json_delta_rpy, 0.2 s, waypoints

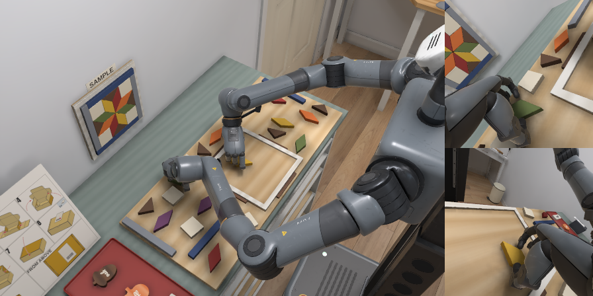R 521 43 41, -3 -2 -100, -52 86 0, 18, tips 17 23 108, 26 68 109, 6 45 64, -14 42 56. L 655 201 27, 0 0 -100, -88 47 0, 28, tips 18 -16 108, 27 -76 109, 6 -44 75, -13 -41 67. Camera 133 831 1181, 31 -55 -77, -86 -50 1

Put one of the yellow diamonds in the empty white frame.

{"right": {"position": {"x": -0.2, "y": -0.2, "z": -4.6}, "rotation": {"roll": 0.1, "pitch": -0.1, "yaw": 0.0}, "grip": 0.03, "thumb": {"thumb_x": 1.0, "thumb_y": 6.7, "thumb_z": -3.1}, "index": {"index_x": 0.0, "index_y": -8.1, "index_z": -3.4}, "middle": {"middle_x": 0.0, "middle_y": 0.1, "middle_z": 0.0}, "ring": {"ring_x": 0.1, "ring_y": 0.0, "ring_z": -0.1}}, "left": {"position": {"x": -0.1, "y": -0.1, "z": 0.1}, "grip": 0.30, "thumb": {"thumb_x": 0.0, "thumb_y": 0.5, "thumb_z": -0.3}, "index": {"index_x": -0.2, "index_y": -0.7, "index_z": 0.4}, "middle": {"middle_x": 0.0, "middle_y": 0.0, "middle_z": 0.1}, "ring": {"ring_x": 0.0, "ring_y": 0.0, "ring_z": -0.8}}}
